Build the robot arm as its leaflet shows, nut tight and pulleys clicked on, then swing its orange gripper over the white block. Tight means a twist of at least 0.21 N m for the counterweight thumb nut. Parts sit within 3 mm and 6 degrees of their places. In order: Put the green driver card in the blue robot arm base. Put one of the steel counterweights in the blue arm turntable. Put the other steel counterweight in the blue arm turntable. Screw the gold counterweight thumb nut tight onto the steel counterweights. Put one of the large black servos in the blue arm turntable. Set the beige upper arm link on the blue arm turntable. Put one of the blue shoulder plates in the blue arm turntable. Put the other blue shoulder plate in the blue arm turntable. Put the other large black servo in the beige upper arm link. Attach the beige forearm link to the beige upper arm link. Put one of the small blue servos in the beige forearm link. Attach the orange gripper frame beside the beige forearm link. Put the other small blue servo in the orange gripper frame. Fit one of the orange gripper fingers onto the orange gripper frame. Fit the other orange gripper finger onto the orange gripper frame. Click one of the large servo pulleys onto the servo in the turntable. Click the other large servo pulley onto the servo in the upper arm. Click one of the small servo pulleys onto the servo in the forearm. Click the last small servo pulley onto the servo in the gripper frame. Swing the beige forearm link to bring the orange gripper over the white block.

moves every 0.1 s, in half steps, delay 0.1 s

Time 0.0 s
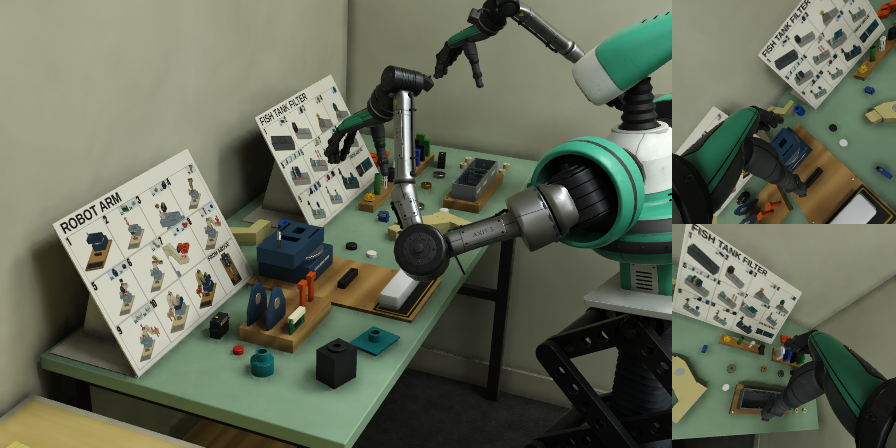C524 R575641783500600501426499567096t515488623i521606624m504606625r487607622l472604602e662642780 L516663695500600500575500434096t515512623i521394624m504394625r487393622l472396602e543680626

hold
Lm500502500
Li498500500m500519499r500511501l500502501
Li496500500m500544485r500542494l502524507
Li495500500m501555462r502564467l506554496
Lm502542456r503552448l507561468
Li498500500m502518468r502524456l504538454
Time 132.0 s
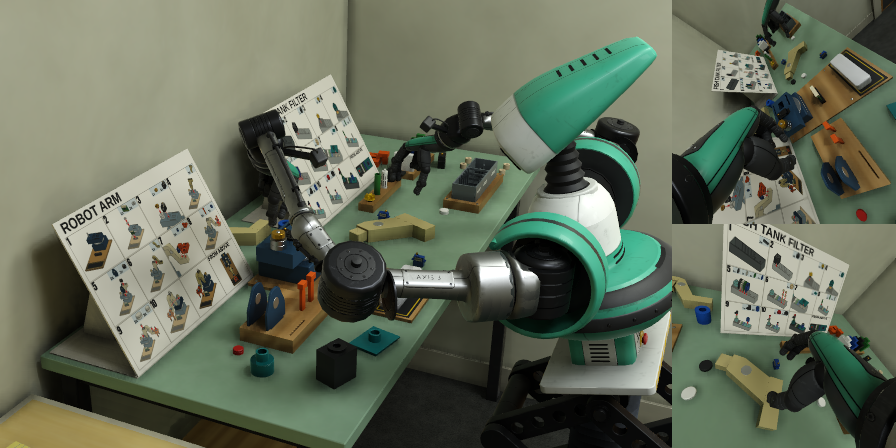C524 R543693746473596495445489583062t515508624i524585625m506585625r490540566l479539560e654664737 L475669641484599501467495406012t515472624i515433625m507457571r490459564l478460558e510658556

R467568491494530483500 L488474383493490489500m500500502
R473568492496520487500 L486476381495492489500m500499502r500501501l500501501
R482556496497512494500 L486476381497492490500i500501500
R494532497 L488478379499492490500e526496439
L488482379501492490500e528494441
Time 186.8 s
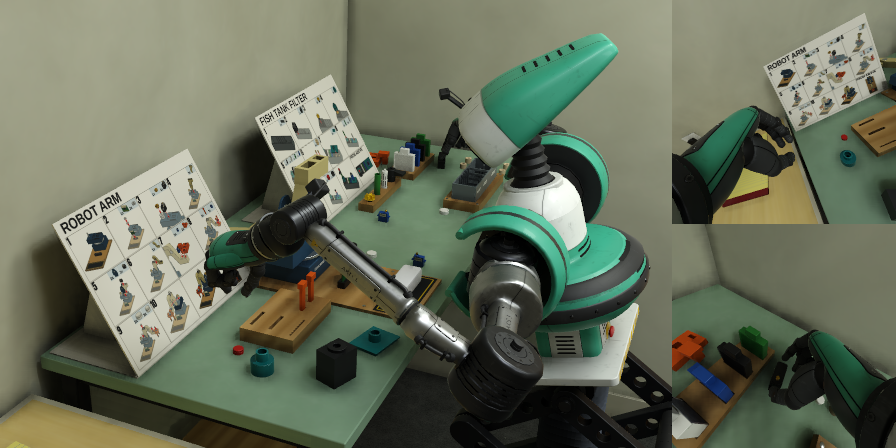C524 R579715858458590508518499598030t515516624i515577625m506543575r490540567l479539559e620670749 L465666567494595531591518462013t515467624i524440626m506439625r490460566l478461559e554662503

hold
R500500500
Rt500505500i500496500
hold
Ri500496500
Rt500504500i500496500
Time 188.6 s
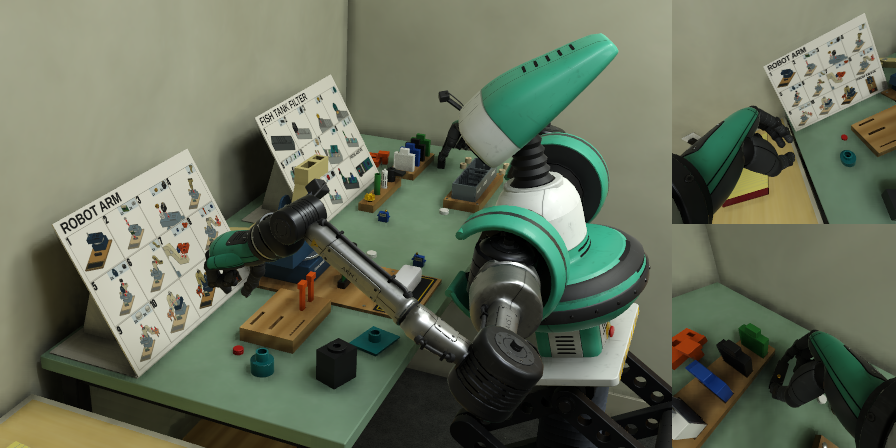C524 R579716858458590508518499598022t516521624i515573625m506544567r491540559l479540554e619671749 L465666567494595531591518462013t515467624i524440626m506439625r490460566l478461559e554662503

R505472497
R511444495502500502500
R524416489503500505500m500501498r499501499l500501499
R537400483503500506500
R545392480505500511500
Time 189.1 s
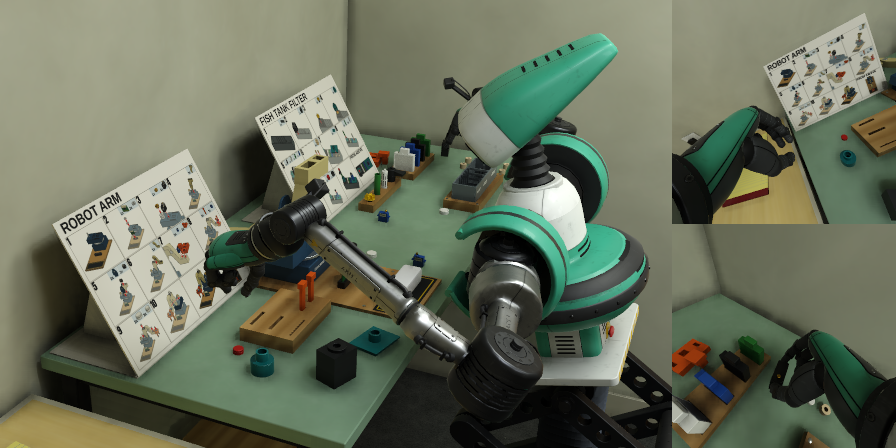C524 R582704857456589510518498598022t516521624i515573625m506544564r490541557l479540552e625668748 L465666567494595531591518462013t515467624i524440626m506439625r490460566l478461559e554662503

R545390478506498517500m500501499r500502499l500501499
R545390478509498521500
R545390478509500523500e562468474
R543390480509500523500
R532394486509500523500
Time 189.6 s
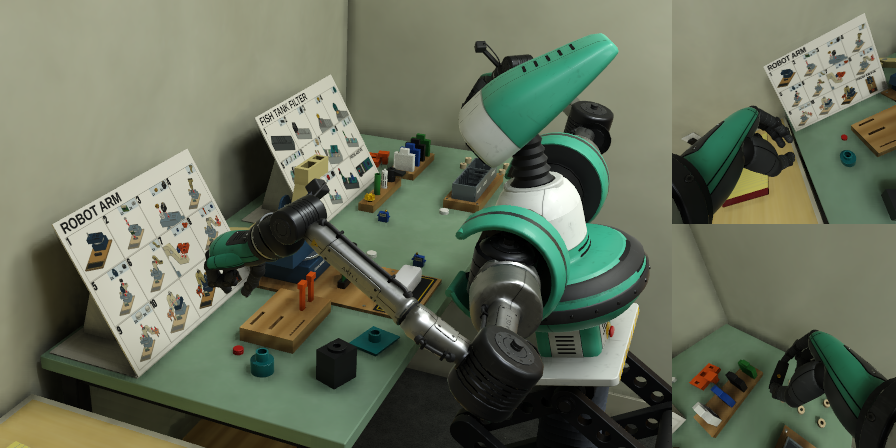C524 R592676852443581516519494598023t516521624i515573625m506545563r490543556l478541550e643658743 L465666567494595531591518462013t515467624i524440626m506439625r490460566l478461559e554662503

R493420505507498519500
R448448523506498515500
R416480537505500511500
R416498539503502506500
R444504525
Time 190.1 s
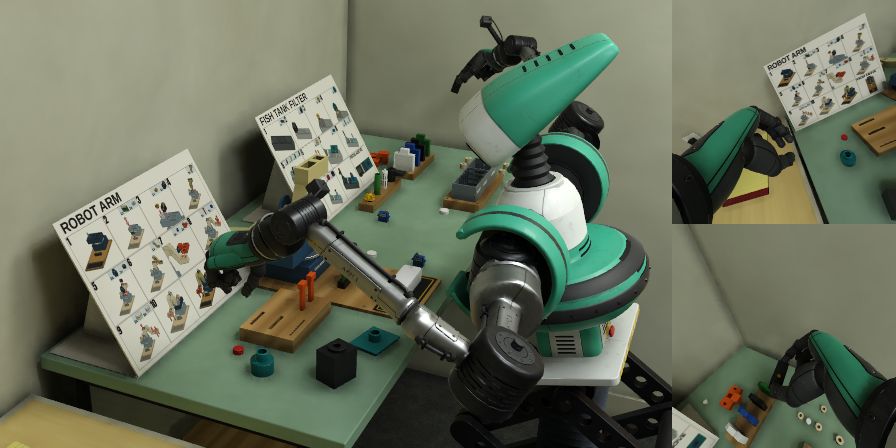C524 R584661856433571519519492598023t516521624i515573625m506545563r490543556l478541550e637659745 L465666567494595531591518462013t515467624i524440626m506439625r490460566l478461559e555662503

R477500509502500502500
hold
hold
hold
hold
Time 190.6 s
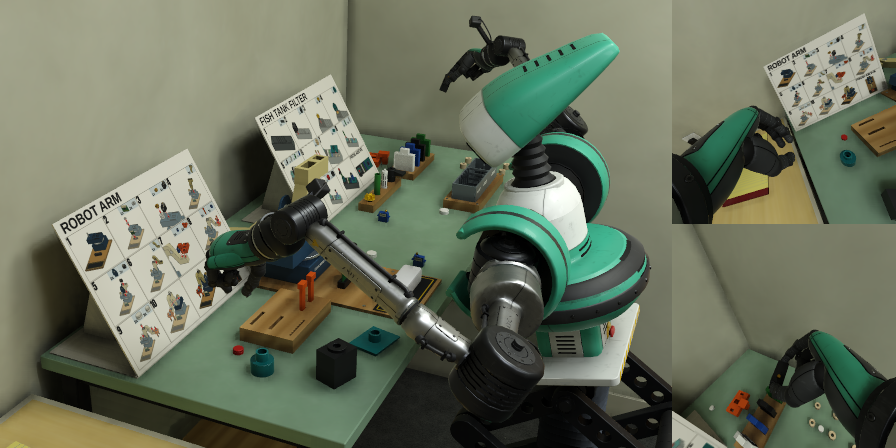C524 R579661858432570520519491598023t516521624i515573625m506545563r490543556l478541550e628661748 L466666567494595531591518462013t515467624i524440626m506439625r490460566l478461559e555662503

R500500500
R500500500
hold
hold
R500500500
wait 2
B499502500
B494508500
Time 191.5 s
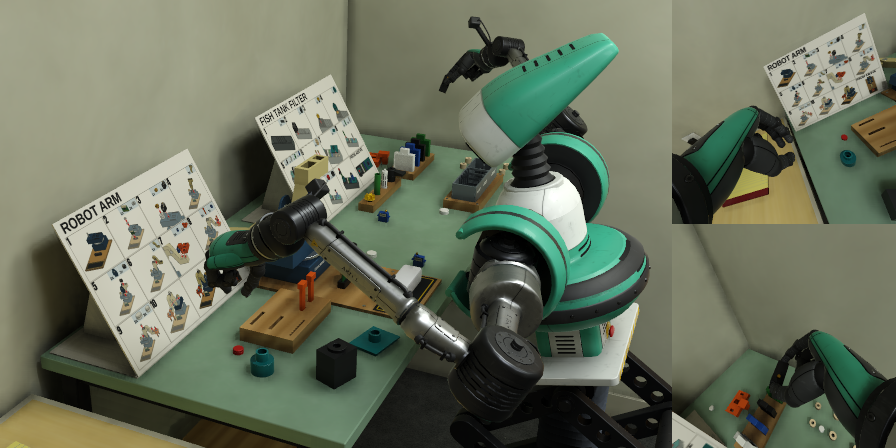C524 R579662858432570520519491598023t516521624i515573625m506545563r490543556l478541550e628661748 L465666567494595531591518462013t515467624i524440626m506439625r490460566l478461559e554662503

B488516500
B481525500
B476532500
B471539500
R501496496 B468543500
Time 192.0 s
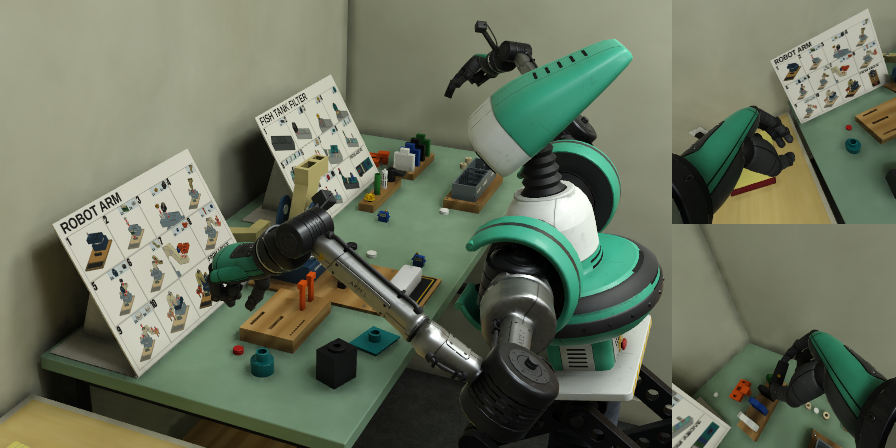C524 R582662845432570520519491598023t516521624i515573625m506545563r490543556l478541550e631661736 L469666554494595531591518462013t515467624i524440626m506439625r490460566l478461559e557662492

B466545500
B466545500
B468544500
B470541500
B474535500
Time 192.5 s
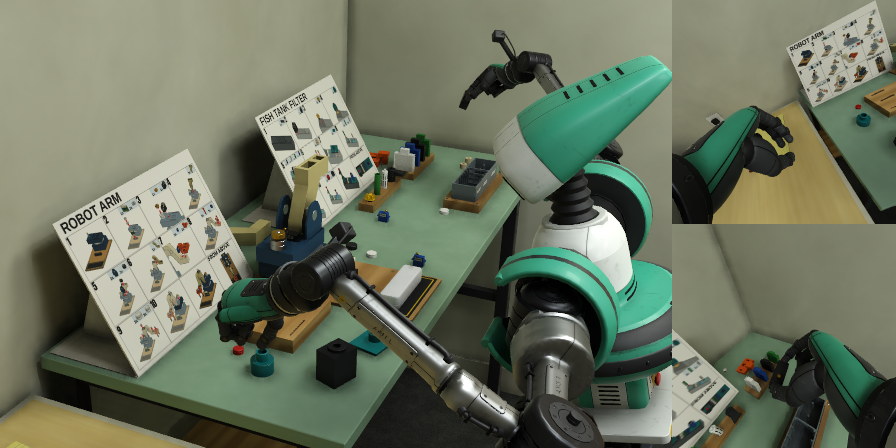C524 R589661818432570520519491598023t516521624i515573625m506545563r490543556l478541550e637661710 L475666526494595531591518462013t515467624i524440626m506439625r490460566l478461559e563662465

B479528500
B485520500
B492511500
hold
hold
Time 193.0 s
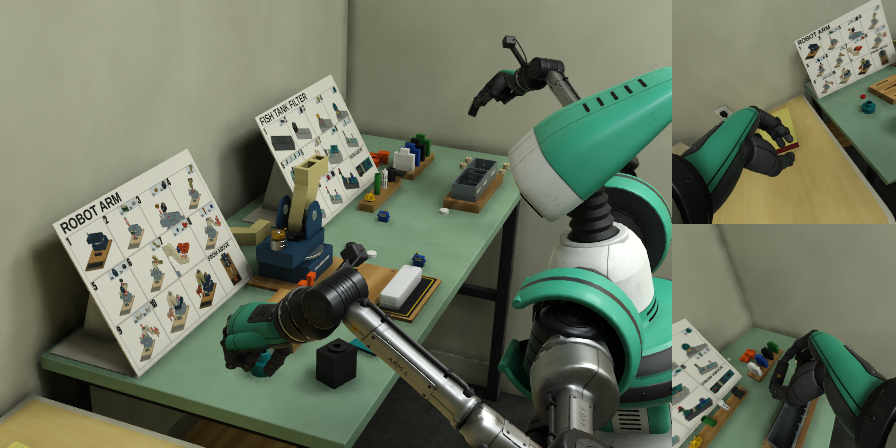C524 R592661804432570520519491598023t516521624i515573625m506545563r490543556l478541550e641661694 L478666513494595531591518462013t515467624i524440626m506439625r490460566l478461559e567662449

hold
hold
hold
hold
hold
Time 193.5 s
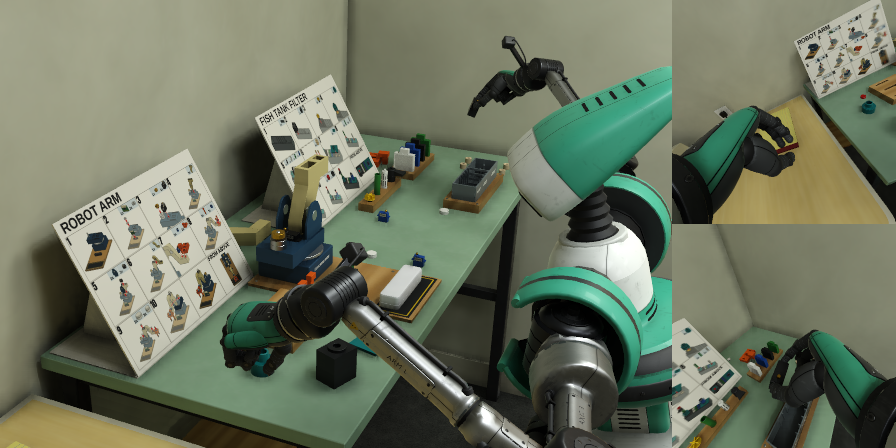C524 R591662805432570520519491598023t516521624i515573625m506545563r490543556l478541550e641661694 L478666513494595531591518462013t515467624i524440626m506439625r490460566l478461559e567662449

R494498497
R468490469
R438484439498502498500
R418484418497502495500
R415484416497502495500
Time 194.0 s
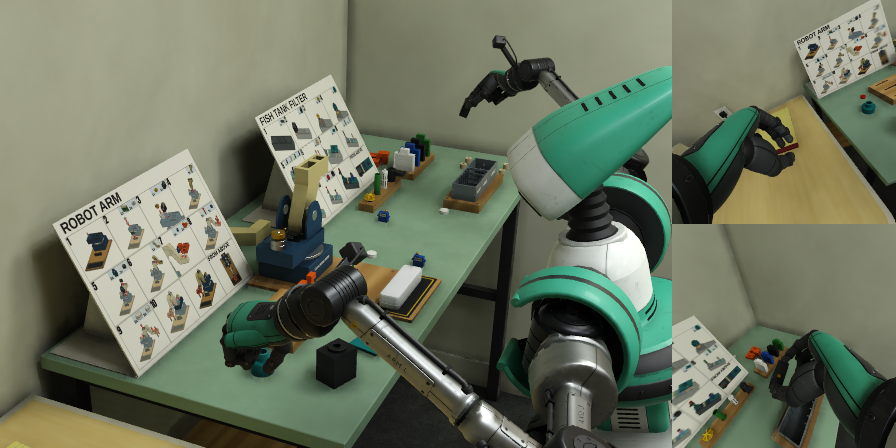C524 R584660798433571520520491598023t516521624i515573625m506545563r490543556l478541550e646660693 L478666514494595531591518462013t515467624i524440626m506439625r490460566l478461559e567662449

R414484418497504495500
R414484418495504495500
R412482417495504493500
R412482417493506491500
R412482419493506491500
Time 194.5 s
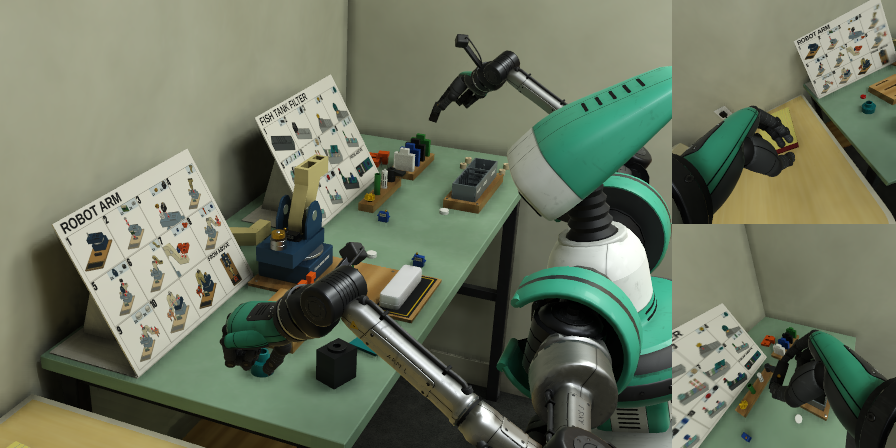C524 R562656777437575521524493597023t516521624i515573625m506545563r490543556l478541550e647660693 L478666514494595531591518462013t515467624i524440626m506439625r490460566l478461559e567662449

R412484419493508491500e427514516
R412484419491508489500e411508514
R412482417491508489500
R412486417491508489500
R412486419491510489500
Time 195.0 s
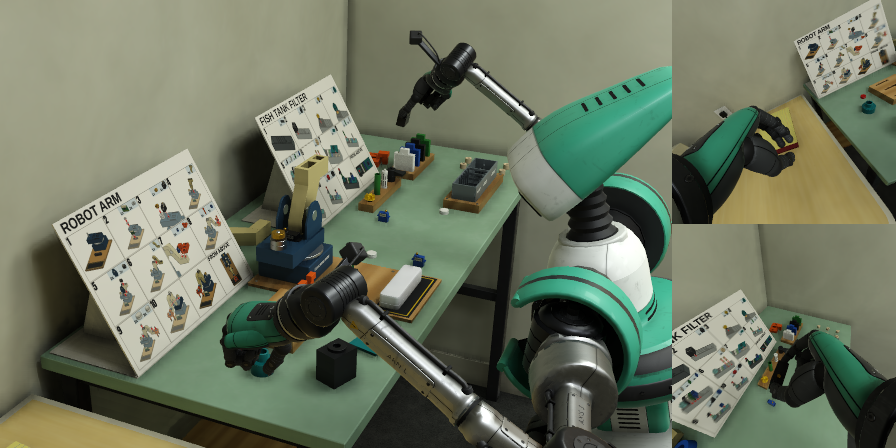C524 R541652756445581520530498595023t516521624i515573625m506545563r490543556l478541550e628664696 L478666514494595531591518462013t515467624i524440626m506439625r490460566l478461559e567662449

R412488419491510489500
R412488419491508489500
R414490418493508489500
R414490418493508491500
R414494418495506491500e410470462
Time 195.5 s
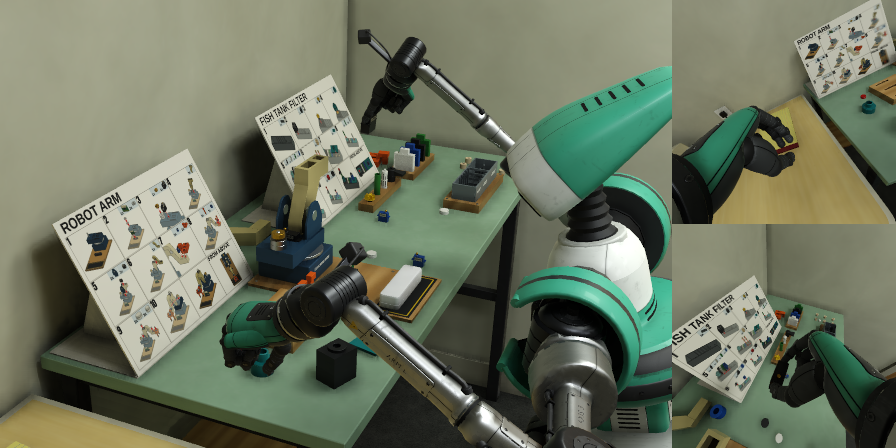C524 R520650735454587518538501593023t516521624i515573625m506545563r490543556l478541550e602661692 L478666514494595531591518462013t515467624i524440626m506439625r490460566l478461559e567662449

R412494419495504493500e417466456
R414498420497504495500
R416502420497504495500
R420508423
R429516430498502498500
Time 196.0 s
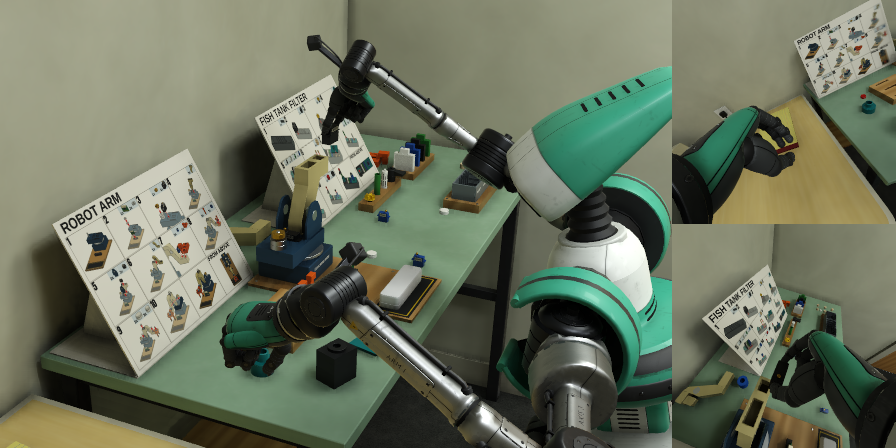C524 R499650715460590516542502591023t516521624i515573625m506545563r490543556l478541550e580654681 L478666514494595531591518462013t515467624i524440626m506439625r490460566l478461559e567662449

R450528453
R473532474
R491528493
R498514498498500500500
R500504500
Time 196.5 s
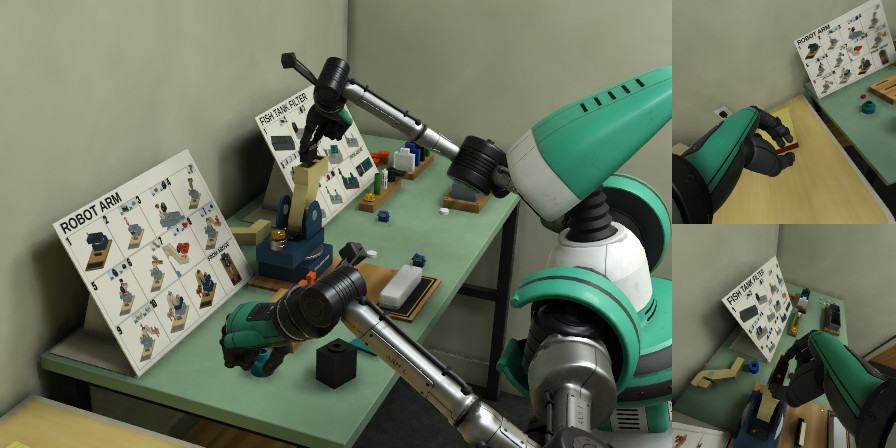C524 R490656706460590516543502590023t516521624i515573625m506545563r490543556l478541550e572655673 L478666514494595531591518462013t515467624i524440626m506439625r490460566l478461559e567662449

hold
hold
hold
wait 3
R502498498
hold
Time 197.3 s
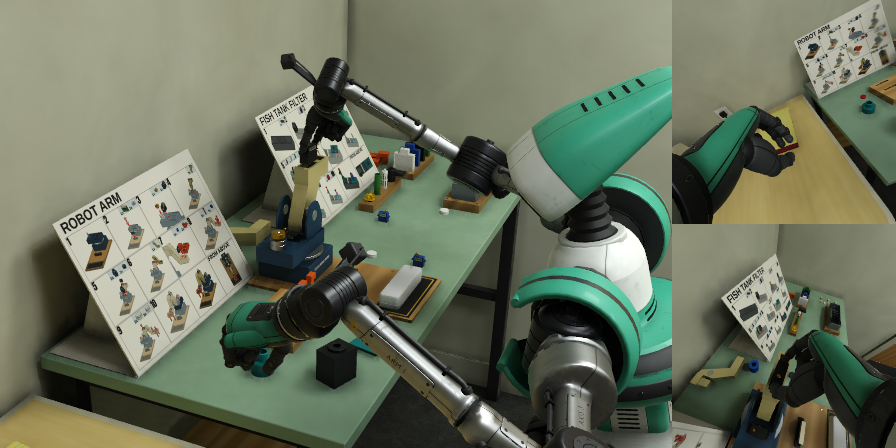C524 R490656706461591516543503590023t516521624i515573625m506545563r490543556l478541550e572655673 L478666514494595531591518462013t515467624i524440626m506439625r490460566l478461559e567662449

hold
R502498500
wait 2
R502502500503500506500
R504504501506498513500
R504504501506498513500
hold
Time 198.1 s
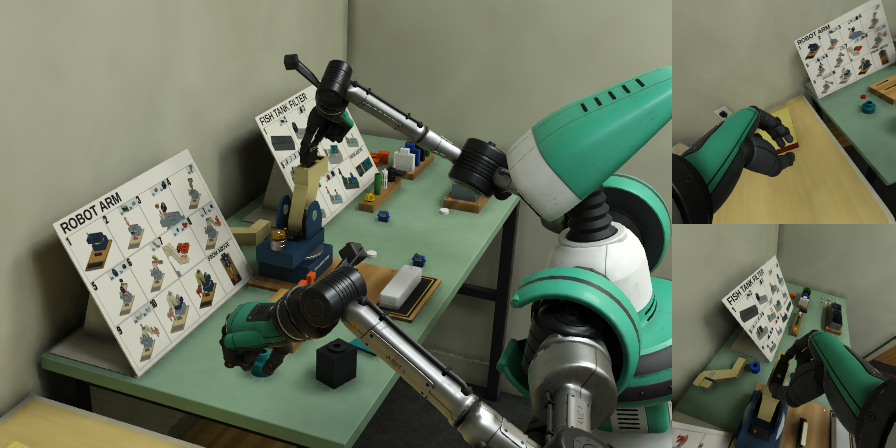C524 R490657706457589517542503591023t516521624i515573625m506545563r490543556l478541550e573658675 L478666514494595531591518462013t515467624i524440626m506439625r490460566l478461559e567662449

hold
R500500500
hold
hold
R500500500
R498502498
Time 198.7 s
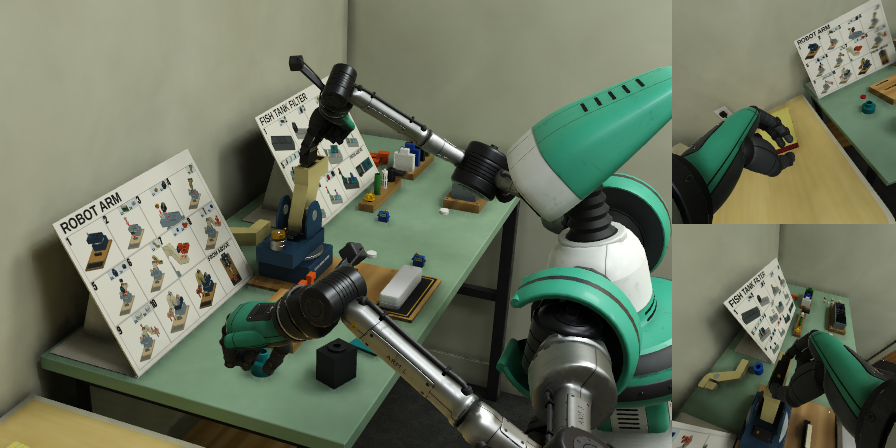C524 R490657706454587518542503591023t516521624i515573625m506545563r490543556l478541550e575659676 L478666514494595531591518462013t515467624i524440626m506439625r490460566l478461559e567662449

R496506497
R498508498
R500506500
R500506500
R500508500
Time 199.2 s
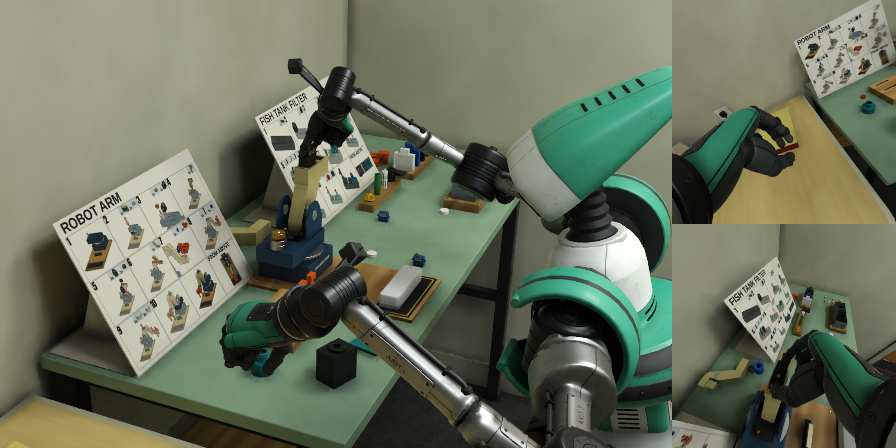C524 R490658706454587518542503591023t516521624i515573625m506545563r490543556l478541550e574660676 L478666514494595531591518462013t515467624i524440626m506439625r490460566l478461559e567662449

R500500500
hold
hold
hold
hold
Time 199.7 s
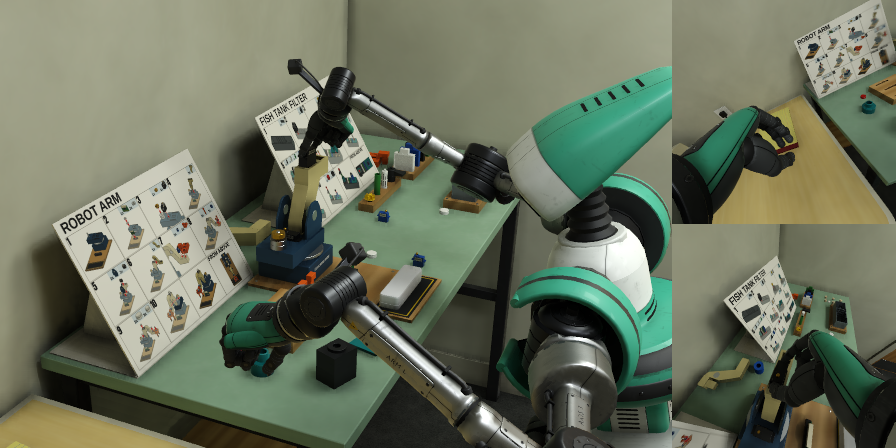C524 R490658706454587518542503591023t516521624i515573625m506545563r490543556l478541550e574660676 L478666514494595531591518462013t515467624i524440626m506439625r490460566l478461559e567662449

hold
R500496500
R500490500
R500484498
R502486498
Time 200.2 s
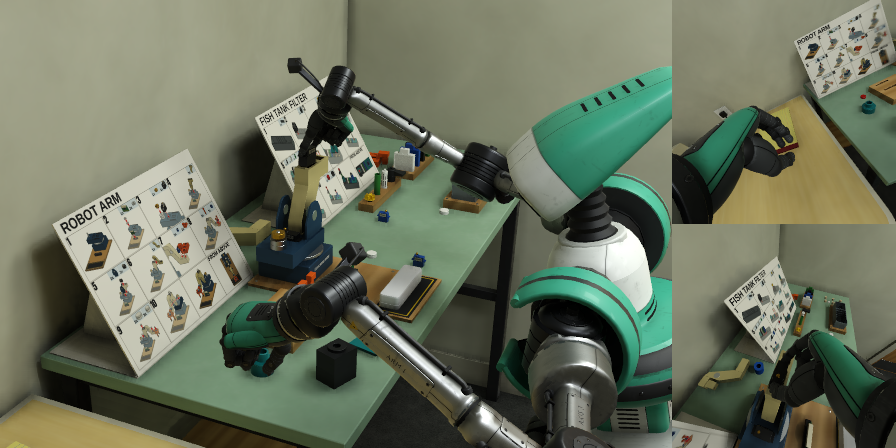C524 R489657706454587518542503591023t516521624i515573625m506545563r490543556l478541550e574660676 L478666514494595531591518462013t515467624i524440626m506439625r490460566l478461559e567662449

R502492500
hold
R500498500
hold
hold
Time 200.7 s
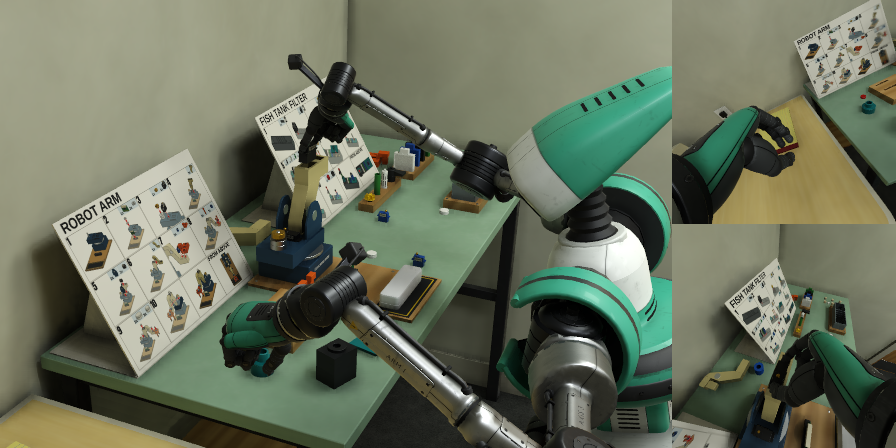C524 R490656706454587518541503591023t516521624i515573625m506545563r490543556l478541550e574659675 L478666514494595531591518462013t515467624i524440626m506439625r490460566l478461559e567662449

hold
R500500500502498500500
R500504500504500499500
R502508500506500499500
R502510500508500499500
R502510500508500499500
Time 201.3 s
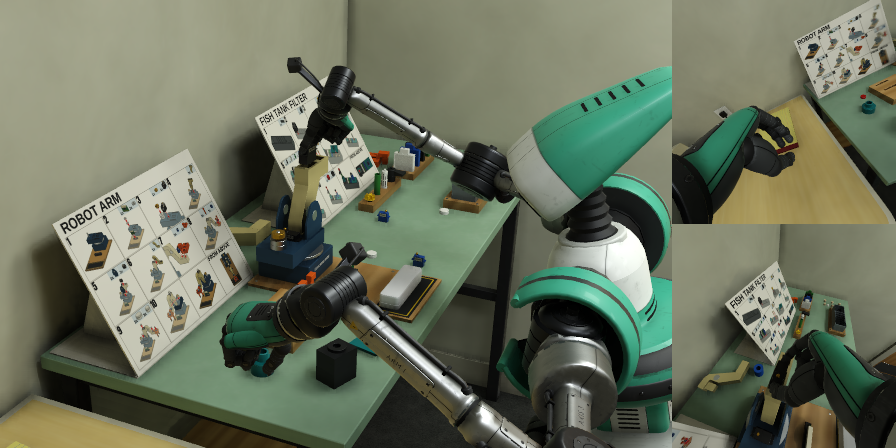C524 R490657706455587521541500591023t516521624i515573625m506545563r490543556l478541550e574659676 L478666514494595531591518462013t515467624i524440626m506439625r490460566l478461559e567662449

R502506500
R502506500
R500506500
R500508500
R500510500
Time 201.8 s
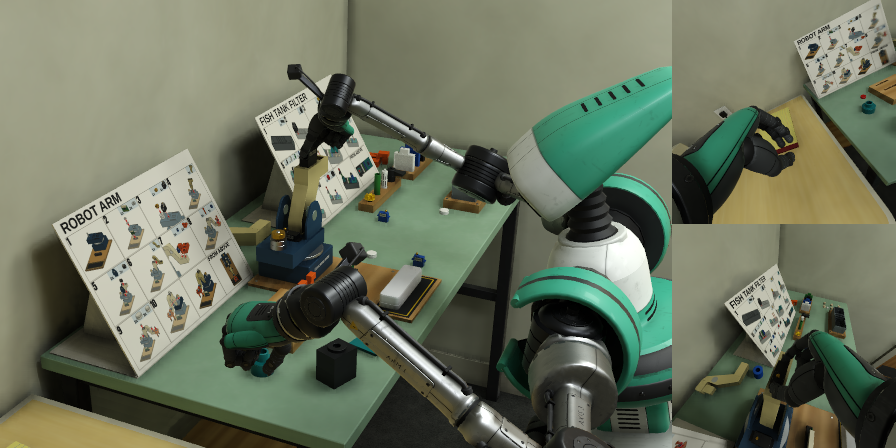C524 R490659706455586523541497591023t516521624i515573625m506545563r490543556l478541550e575661676 L478666514494595531591518462013t515467624i524440626m506439625r490460566l478461559e567662449

R500512500
R500510500
R500510500
R502510500
R502512500
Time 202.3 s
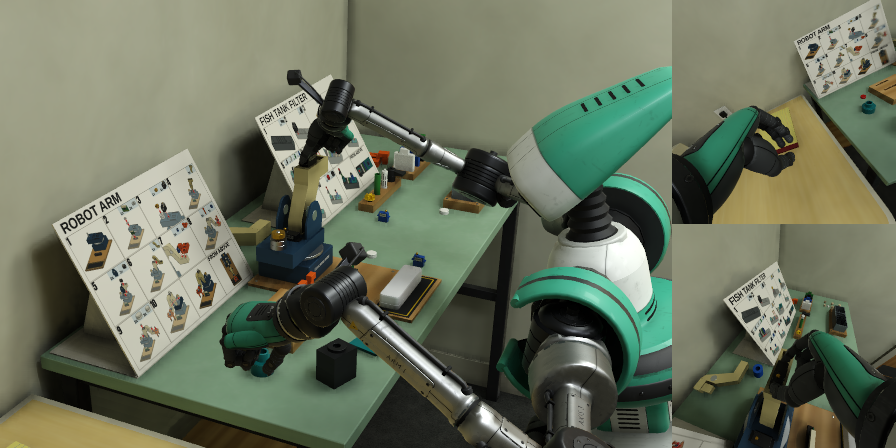C524 R490662706455586523541497591023t516521624i515573625m506545563r490543556l478541550e575663677 L478666514494595531591518462013t515467624i524440626m506439625r490460566l478461559e567662449

R500512500
R500510500
hold
R500498500
hold
